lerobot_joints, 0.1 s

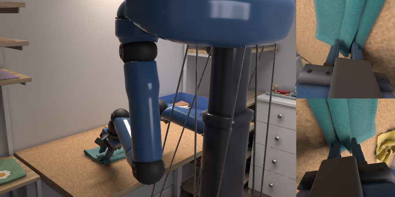R joints -35 -17 127 -17 -85 -58, 387 -78 38, 50 0 -87, 87 2 50, 29. L joints -23 -22 131 -12 -81 -68, 385 138 38, 50 1 -86, -86 -1 -50, 30. Torso joints 611. Base. Camera -632 842 615, 70 -66 -26, -68 -73 1
{"right_j1.pos": -35.0, "right_j2.pos": -17.3, "right_j3.pos": 127.2, "right_j4.pos": -16.6, "right_j5.pos": -84.7, "right_j6.pos": -58.2, "right_grip.pos": 31, "left_j1.pos": -22.5, "left_j2.pos": -22.4, "left_j3.pos": 130.9, "left_j4.pos": -11.8, "left_j5.pos": -80.7, "left_j6.pos": -67.6, "left_grip.pos": 32, "t1.pos": 611.2, "forward.pos": 0.0, "left.pos": 0.0, "turn_left.pos": 0.0}

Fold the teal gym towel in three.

{"right_j1.pos": -35.1, "right_j2.pos": -17.3, "right_j3.pos": 127.4, "right_j4.pos": -16.5, "right_j5.pos": -85.1, "right_j6.pos": -58.1, "right_grip.pos": 31, "left_j1.pos": -22.6, "left_j2.pos": -22.5, "left_j3.pos": 131.1, "left_j4.pos": -11.7, "left_j5.pos": -81.1, "left_j6.pos": -67.6, "left_grip.pos": 32, "t1.pos": 611.3, "forward.pos": 0.0, "left.pos": 0.0, "turn_left.pos": 0.0}
